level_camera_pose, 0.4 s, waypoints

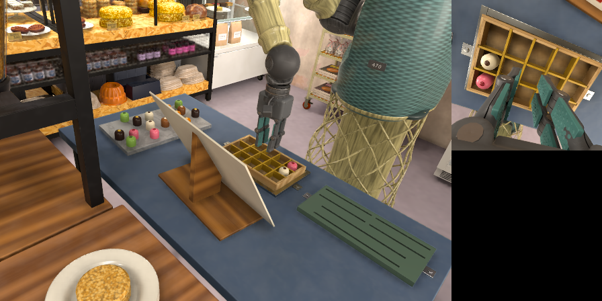R 171 498 841, 0 100 -1, -76 1 65, 28. Camera 586, 5 54 84, 100 -10 0
R543625460500600499424501565028

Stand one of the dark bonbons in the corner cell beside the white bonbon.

R517624489500600500416500555028
